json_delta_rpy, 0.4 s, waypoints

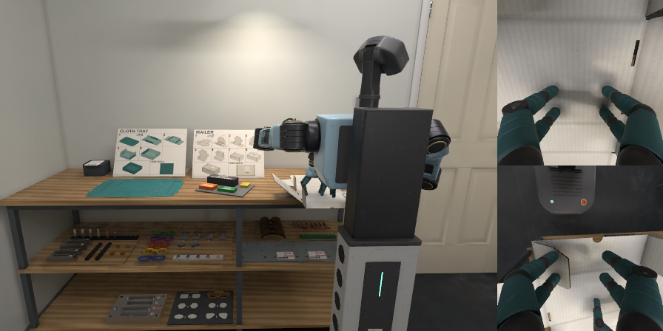R 327 -37 54, 0 20 -98, 1 98 20, 61, tips 19 -38 131, 19 39 131, -19 38 131, -19 -39 131. L 476 50 17, 0 0 -100, 1 100 0, 60, tips 19 38 131, 19 -38 131, -19 -38 131, -19 38 131. Base. Camera -952 429 514, 97 -4 -25, -4 -100 1

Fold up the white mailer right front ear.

{"right": {"position": {"x": 1.2, "y": 17.1, "z": -23.2}, "rotation": {"roll": -1.2, "pitch": 0.0, "yaw": 0.0}, "grip": 0.53, "thumb": {"thumb_x": 0.0, "thumb_y": 0.8, "thumb_z": -0.6}, "index": {"index_x": 0.0, "index_y": -0.2, "index_z": 0.0}, "middle": {"middle_x": 0.0, "middle_y": 0.1, "middle_z": 0.0}, "ring": {"ring_x": 0.0, "ring_y": 1.5, "ring_z": -0.5}}, "left": {"position": {"x": -0.2, "y": 1.0, "z": -13.4}, "grip": 0.53, "thumb": {"thumb_x": -0.1, "thumb_y": -1.9, "thumb_z": 1.0}, "index": {"index_x": 0.0, "index_y": -1.1, "index_z": 0.9}, "middle": {"middle_x": 0.0, "middle_y": -1.1, "middle_z": 0.8}, "ring": {"ring_x": 0.0, "ring_y": 1.1, "ring_z": 0.7}}, "base": {"forward": 0.1, "left": 0.1, "turn_left": 0.0}}
